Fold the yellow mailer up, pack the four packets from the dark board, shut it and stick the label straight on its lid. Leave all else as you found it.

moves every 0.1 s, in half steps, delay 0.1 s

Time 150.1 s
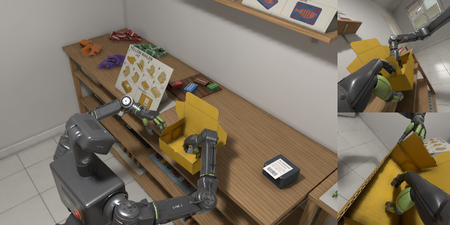C537 R528790543509599511434498575050t515514624i524579626m507579625r490540566l478539560e533764452 L486770565544582464428556541061t515493625i523420625m506415626r490460566l478461559e381771578

L532508482524530508500t500496500m500505500e570482508
L528510484526528512500t500492500i501501500m500505500e571476506
Rt500500501 L525512484527524518500t500496500m500505500e565470504
Rt500500501i502509500 L522510484526516522500t500496500i500502500m500505500
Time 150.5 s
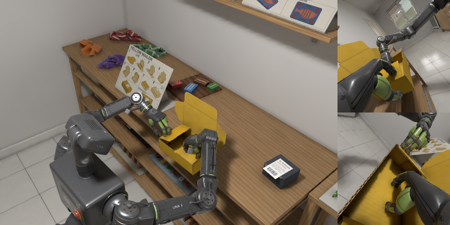C537 R528789543509599511434498575050t515514624i524579626m507579625r490540566l478539560e533764452 L491772562530591471435542564048t515487625i524423625m506423624r490460566l478461559e396766580

L519512482528508526500t500496500i500503500
L515514484529504528500t500496500i500505500m501504501
L514516485529500528500t500495500m501499501
Ri501507500 L513516487528500526500t500495500i500504500
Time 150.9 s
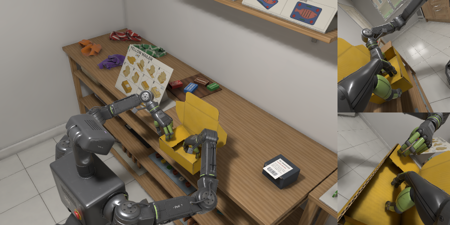C537 R528790543510599511434499575049t515516625i524581625m507579625r490540566l478539560e533764452 L494774560514598486433519572042t515483625i524427625m506427625r490460566l478461559e404760580

Rt499498500 L509518492529500528500t500495500i500503500
L506520499528498526500t500495500i500499500
Rt499497500 L502518504518498519500t500495500i500499500
Ri501506501 L498514506508498509500t500495500
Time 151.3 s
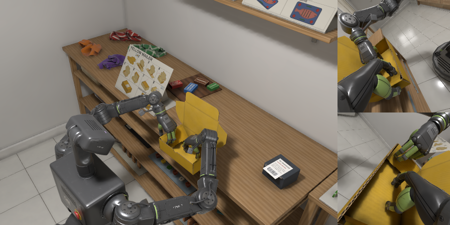C537 R528790543510599511434499575049t515516624i524581625m507579625r490540566l478539560e533764452 L495778559494600506432491572036t515477625i524428625m507425625r490460566l478461559e414753578

L494512508t500495500
Rt499496500 L494512508504500495500t500495500
Rt500497500i501506501 L504516511528504476500t500495500
L512520514555510461500t500495500i500499500
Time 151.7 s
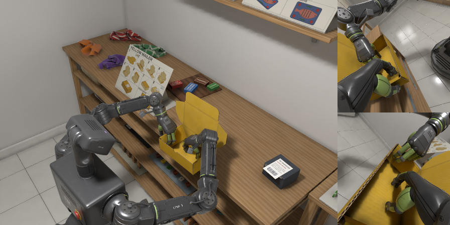C537 R528790543510599511434498575051t515514624i524580625m507579625r490540566l478539560e533764452 L495780560496599510431490572031t515472625i524427625m507425625r490460566l478461559e413754578

L512516517548510471500t500500499i500501500m500501500e468500508
Ri501506500 L511508516523504490500t500494498i499505499m499504499r500500499
L507504513t500494498r500500498l501500499
L505502509502500501500l501500498
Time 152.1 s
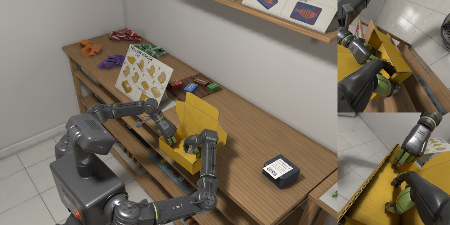C537 R528790543509599511434498575052t515513624i523580626m507579625r490540566l478539560e533764452 L498783564513592536433481572027t515468624i524426625m506427625r490460566l478461559e408754580

L504500505t500495499m500502500r500500498
Rt501500500i502505501 Lt500495499i499505500r500500498
L498498506495500494500t499493498i499506499m500502499l500499499
L497496508487498487500t499492497i499507499m500503499l500499499
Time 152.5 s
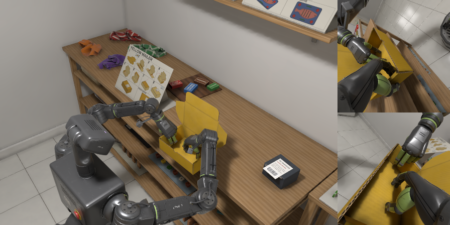C537 R528790543510599511434498575052t515513624i524580625m507579625r490540566l478539560e533764452 L499783565513592536433482572024t516467624i524427625m506429625r490460563l479461557e409754579

Ri502504500 L495494509481498483500t499491497i499508499m500504499r500499499
Rt500501500 L494494508480500480500i499509498r500499499l500500499
R498518499495500496500i501504500 L495494506482500481500t499491497m500505499r500500499
L496492505482500484500t499491497i499509498m500506498l500500499
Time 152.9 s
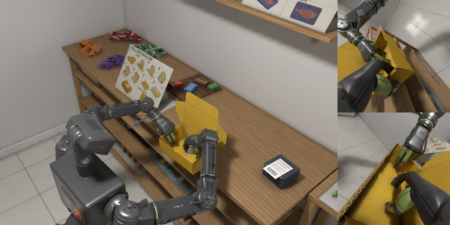C537 R528790543510599511434498575052t515513624i524581625m507579625r490540566l478539560e533764452 L498782565525594524432500573021t517464623i524428625m506429625r490459562l479460556e402758580

L498492503482500484500t499490496r500500499
Rt500502500 L498492503485500486500t499488496i499508499m500506498l500500499
Ri501503501 L499492502492500491500t499487495i500508498r499500499
L500494500t499486495i500509498m500507498
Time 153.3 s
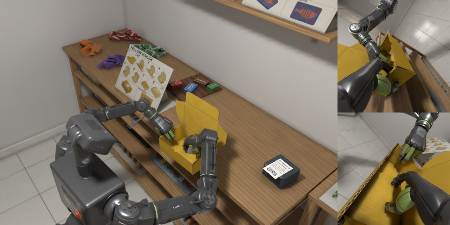C537 R528790543510599511434499575052t515513624i524581625m507579625r490540566l478539560e533764452 L498782566535593513432515572018t516464623i523431625m506431624r490459561l478460555e396763580

Rt500502500 Lt499484495i499509498r500500499
Rt500502500 Lt499483494i499509498m499508498r500499499l501499499
Ri501503501 Lt500482493i499510498m499508497
Lt500480492i499511497m499509497r500499499
L504496498508500506500t500479491i499512497m500510496
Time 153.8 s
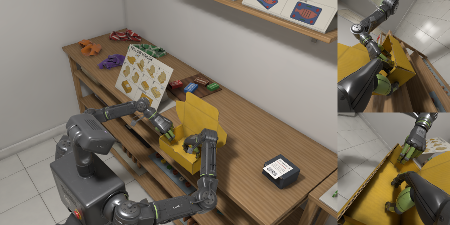C537 R528790544510599511434498575050t515514624i524580625m507579625r490540566l478539560e533764452 L498782566535593513432516572017t516464623i524432625m506432624r490458560l479459554e396763580

L508498499516500515500t500478491i498512497r500500499l500500499
L510500497520500520500t500477490i498513496m500511496
Rt500499500 L508502496523500523500t500475489r500500498l500500499
Rt500499500 L505506496525500524500t500473488
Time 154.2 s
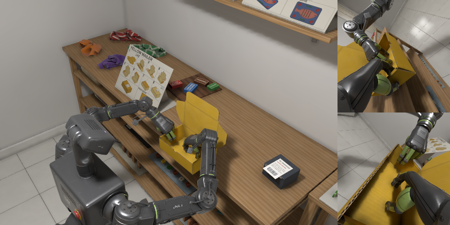C537 R528790544510599511434498575049t515515624i523580626m507579625r490540566l478539560e533764452 L499781566525594523432500573017t517465624i524433625m506434623r490458559l479459553e403758580

L504508498525500524500t500471487
L502510501518500516500t500469485i499512497
L496510505t499467484
Rt500499500i502502500 L495512506504498505500t499465482l500500499
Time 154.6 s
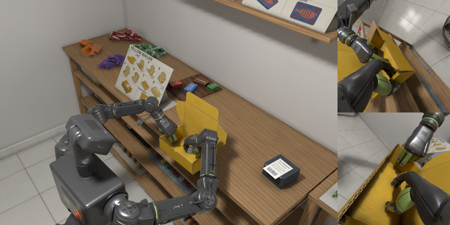C537 R528790543510599511434498575050t515515624i523581626m507579625r490540566l478539560e533764452 L499781565515592535433484572017t518467625i523434624m506435622r490458558l479459553e408755579

hold
Ri502501500 Lt499463481i499513497m500510498r499499499
hold
Lt499462479i499514496m499511497
Rt500499500 L495510506498500499500e490500503
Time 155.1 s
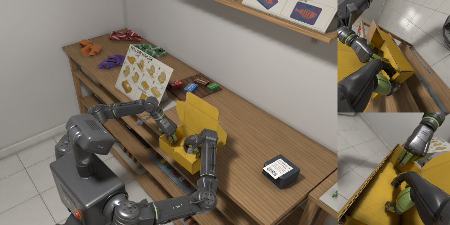C537 R528790543510599511434498575050t515514624i523581625m507579625r490540566l478539560e533764452 L499781565515592535433484572017t518467625i524434624m506434623r490458557l478459552e408755579

Ri502500501 L494508508490500493500t500460478i498515496m499512497r500499499l500499499
Rt500498500 L495506509486498489500
L495504509483498487500
Rt501500500 L497502508484498485500t501463479i498517495m500514495
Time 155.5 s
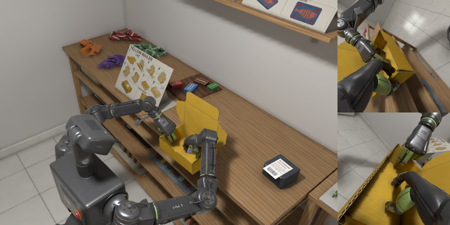C537 R528790544510599511434498575051t515513624i523580625m507579625r490540566l478539560e533764452 L499781566523594526432497573016t516464624i523433625m506433624r490457556l478458551e402758580

Rt500501500 L498500506485500486500
L499498504487500487500t501465481i498519494m500516494
Ri503502501 L499498504489498489500
L500496500493498492500
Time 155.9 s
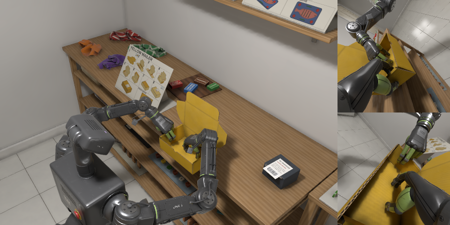C537 R528790544510599511434498575051t515513624i523579625m507579625r490540566l478539560e533764452 L498781567532593516432511573015t515462623i524432625m506432624r490457556l478458551e398762581

L501496498498500496500
hold
hold
Ri502503500
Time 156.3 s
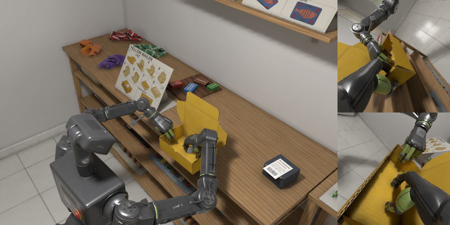C537 R528789544510599511434498575050t515514624i524579626m507579625r490540566l478539560e533764452 L498782567535593513432515572009t515460622i524436625m506435624r490457556l478458551e396763580

hold
Lt501470484i498512496m499512495
L505496496508500509500t500474487i499510497m499510496
L508496496517500518500t499480491i499507498m499507497
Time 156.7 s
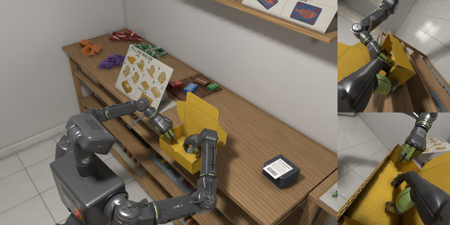C537 R528790544510599511435498576050t515514624i524579625m507579625r490540566l478539560e533764452 L498781567534593514432514572009t516460623i524436625m506435624r490457556l478458551e398762581

L509496495521500521500t499492497i500503499m500503499
L508500493524500521500t500502501i500499500m501498501r500503510l501503509
R498518493 L508500493524500521500t500491497i499503499m500502500r500503508l501503507
L506502495521500521500t501481493i499507499m500505499r500501504l501501504
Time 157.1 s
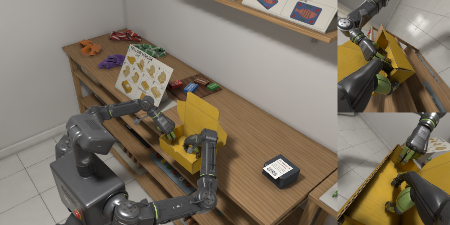C537 R528790544510599511435498576050t515514624i524580625m507579625r490540566l478539560e533764452 L499781567522594527432496573012t516463624i524436624m506436623r490458558l478459552e404758580

L504502495515500514500t502472488i498511497m499511496r500500497l501499498
Lt501473488r500500497
Ri503502501 Lt501475489m500508497r500500497l501499498
Lt501473487i499511497m500509497r500499497l500500498
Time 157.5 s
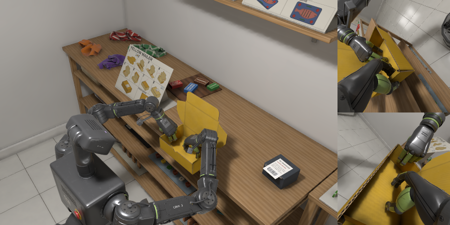C537 R528790544510599511435498576050t515514624i523580625m507579625r490540566l478539560e533764452 L499781567513592536433482571010t517462624i523437625m506437624r490459561l479460555e409754579

Rt501499501 Lt503464480i498515495m500513494l500500498
Lt503463479i498515494m499513494r500499497l500500498
Rt501500500 Lt503464479i498515494m499513494l500499498
Lr500499498
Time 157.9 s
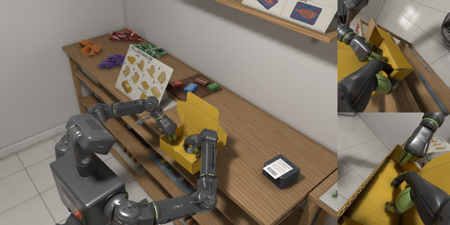C537 R528789544510599511435498576050t515514625i524578625m507579625r490540566l478539560e533764452 L499782567513592537432481571004t517459623i523440624m506440623r490458558l479460553e409754579

Rt500500499i503504500 L501498498494500495500t503465479l500499499
L499494502486500489500r500499499l500499499
L497492500482500484500e468512506
Ri503504501 L497492500482500481500
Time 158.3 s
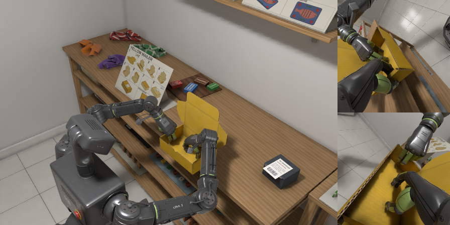C537 R528790544510599511435498576050t515514624i524579625m507579625r490540566l478539560e533764452 L499782567518594530432490573003t516458623i523440624m505439624r490457556l478458551e404756580

L497490500482500481500
Rt500500501 L500488500482500481500t503466480m500515493
L500486500483498482500
L500486500485498486500
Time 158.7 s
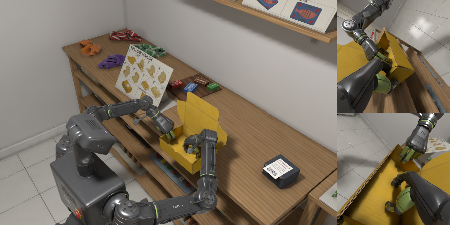C537 R528790544510599511435498576050t515514624i524579625m507579625r490540566l478539560e533764452 L498781568530594518432508573003t516458623i524440624m506438625r490457556l478458551e398761581

L501486498490500490500
Lm499516491
Rt500500499
Ri502505501
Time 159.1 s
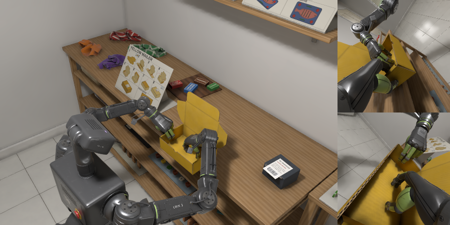C537 R528789544510599511435498576050t515514625i524579625m507579625r490540566l478539560e533764452 L498781568535593513433515573003t516457623i524440624m507438625r490457557l478458551e397762581

Lt502468482i498513495m498515492
L501496498497498498500t500475487i498509497m498511494
L499504502495498496500t499482492i499506498m499507496
L497508500496498495500t498486494i499503499m499506497
L499518502495500496500t498489495i499502499m500505497
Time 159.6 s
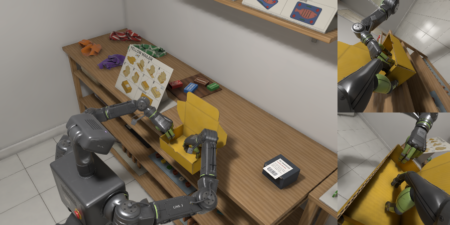C537 R528790543510599511435498576050t515514624i523579626m507579625r490540566l478539560e533764452 L498781568536592512433517572004t516458623i524439625m507438625r490456557l478458551e396763580

L498524503t498490496i499501499
L498530503t498492497i500501500m500504498
Ri503504500 L498532503t498493498i500501500
Ri504504500 L498534503t501494499i500502500m499502499
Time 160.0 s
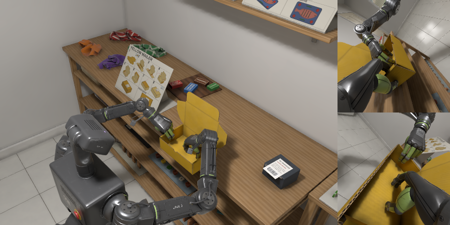C537 R528790543510599511435498576051t515514624i523580626m507579625r490540566l478539560e533764452 L498782568539591511434520572005t515458623i523438624m507437625r490456558l478458551e395764580

hold
Lt501494498
Rt500500501i504503501
Lt501495498m500502499
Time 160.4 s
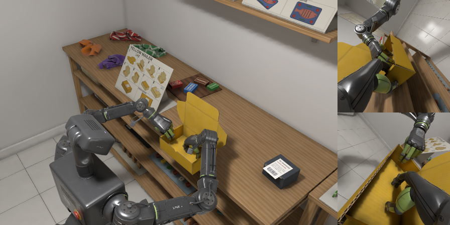C537 R528790543510599511435498576051t515514624i523581625m507579625r490540566l478539560e533764452 L498782568540591511434520572006t515459623i524439625m506437625r490456558l478458551e395765580

Ri504502501
Li500501499
Lt501496499
L496534502t501497499i500499500m500501499
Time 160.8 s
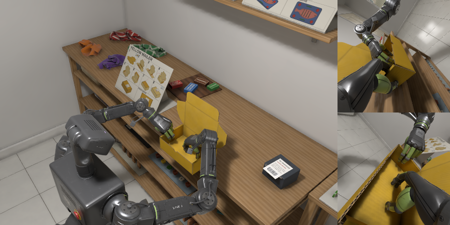C537 R528789543510599511435498576051t515514625i525581626m507579625r490540566l478539560e533764452 L498782568540591511434520572006t515459623i524439624m506437625r490456558l478458551e395765580

Ri502501500 L496534502501498508500t501498500m500500499r500501500l501501501
Rt500500499 L498536503t501499500r500502500l501501502
L498536503500500510500r500502501
Ri501501500 L496536502500500510500i500499500m500500501r500502502l500501502
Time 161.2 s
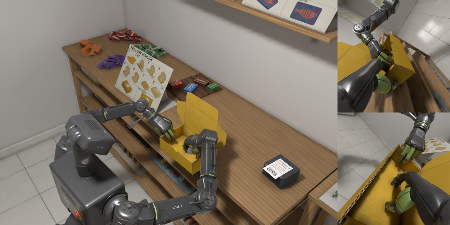C537 R528790543510599511435498576051t515514624i525581625m507579625r490540566l478539560e533764452 L498782568539591513433519572008t515460624i524438625m506436624r490457558l479459552e395765580

Ll500501502
Ri501501501 Lt501500500r500501502l500501502
Rt500500501 L499536502
Ri502501501 Lr499501502l501500501
Ll501500501
Rt500497500i502504501m500503500 L499534502t500499499i500501500
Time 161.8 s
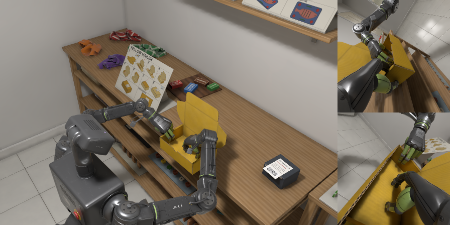C537 R528790543510599511434498575051t515514625i524580625m507579625r490540566l478539560e533764452 L498782568539591514433518572009t516460624i524437625m506435625r490458560l479460555e395764580

L500520500499504512500t500495498i499503499m500504498r500500501
R501518498t500499499i502502500m499500500 L500502500500508513500t500494498r500500499l500500499
R503506500t500501500i502502500 L501494498503506512500t500498500i500503500m500503499r500500501
R503494500t500505500i501498500m500495500 L501488498503502512500t500507501i500499500m500501500r500501503l500500502
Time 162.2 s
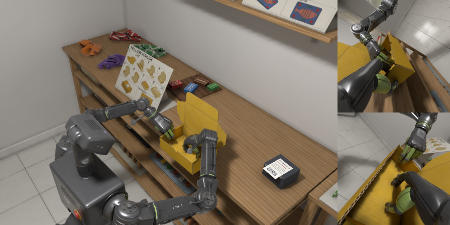C537 R528790543510599511434498575053t515512624i524580625m506581625r490540566l478539560e533764452 L498782568535593513435515574007t516458623i523437625m507436625r490459560l479460555e396764580

R503486500t501508500i499495500m500497500l501500499 L500480497504500511500t499513501i500498500m500499500r500501505l500501504
R501482498500504497500t501518497i498489498m500493498r500500497l501500497 L498472496504500511500t499513501i500498500r500501505
R500488500512536501500t502529493i497483497m500487496 L498470496503500510500t499512501i500495501m500496500r500500502
R498500503524572505500t499500500i500497500m500497500r500500501l500500501 L501468496500500507500t500506500i500497500r500500502l500500502
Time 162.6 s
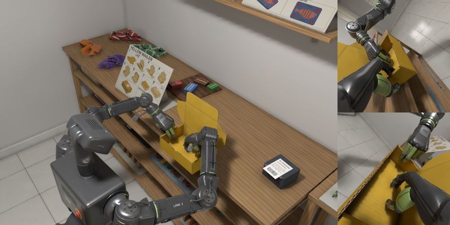C537 R529787544511599510438499578034t516525623i524573625m506575624r490540564l479539558e533763453 L498778568528595515434507575020t515470624i523435625m507435625r490460565l478461558e401759580

R496506505530586508500t499493502l500500502 L495448491494494511500t500506500i500494500m500494500e514466501
R494504511532588507500t499489504i501504502m500503503 L484424488488484516500t500501500i500499500m500499500e512454501
R494502518534590508500t500499501m500500501e486548492 L463420499480470513500t500506500i500494500m500494500e485458506
R495502524534590508500t501514497i499493498m500493498r500501498l500500498e472558524 L439436521477454507500l501500500
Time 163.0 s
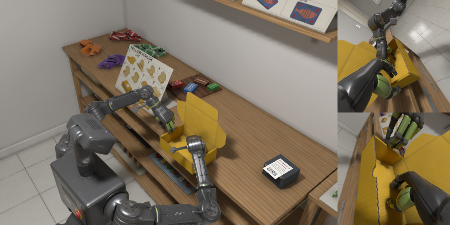C537 R528788547518595524504474597032t514525624i524571626m506572625r490540566l479539560e534773442 L494764567517598509425507565031t515476624i523430625m507430625r490460566l478461560e402750581

R495504529534592508500t503525493i499487497m500488496r500500497 L421448537475444503500
R500502533534596508500t505534486i498482494m499483493r500500497l501500497 L417450542473440502500
R512498534528578506500t503522491i499488497m499488496r500500497l501501497 L436460531479454501500
R528498532513540503500t498484506i501504503m500503504r500500502l500500502 L469480511489478501500
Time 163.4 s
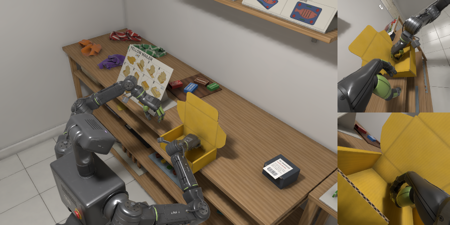C537 R528788554528591531557458570000t517550616i523558622m506558620r490540563l479539557e527782451 L479754574514599498406514532039t515481624i523426625m507426625r490460566l479461560e388748582

R543498533t498482508i501504503m501505505r500500503 L494494498
R555496537t498484507i501502502m501503504
R556496543t499496502i500497500m500498501e499474524 L502498497
R553494543t501507498i499496499m500497499r500500499l500500499e498470529
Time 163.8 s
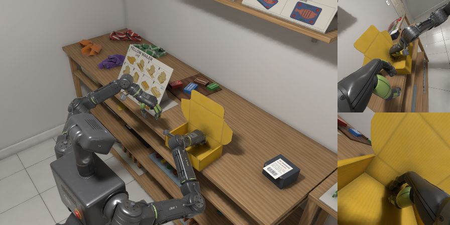C537 R538788562531590531564456563012t515534624i524562625m506561625r490540566l478539559e523781459 L477753574513599496405514527040t515481624i523426625m507426625r490460566l479461560e384747582

R553494543t502518494i499492497m500493497r500500497l501500497e494472531
R551496542t503522492i498491497m500491496e490472533
R546496535t502515494i499493498m499493497r500500497l501501497
R535498527t501506498i499496499m499498499r500500497l501501497
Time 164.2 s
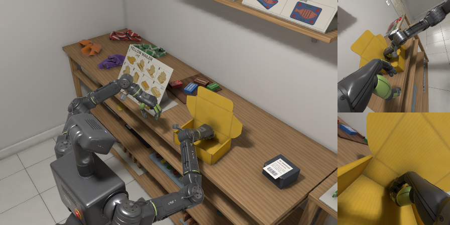C537 R551787573531590530564456563000t516548620i523556624m506554622r490540563l479539556e521773467 L477753575513599496405514527040t515481624i523426625m507426625r490460566l479461560e384747582

R512476507t499487504i501503501m500505503r500500502l500500502
R487432480r500500502l500499503
R474402458t499486503i501505501m501507502
R476400446r500500502l500500502
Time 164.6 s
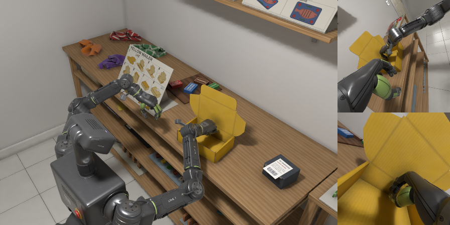C537 R550776570531590531564456563008t515536624i524559625m506559625r490540564l479539558e523769467 L477753574513599496405514527040t515481624i523426625m507426625r490460566l479461560e384747582

R479410436496490502500t500494501i500505501m500505501e533468467
R481428423489472504500m500503500e543472444
R485444408483458509500t500494500i500506500m500505500l500500501e545476431
R487458399480448513500t500496500i500504500e544478420
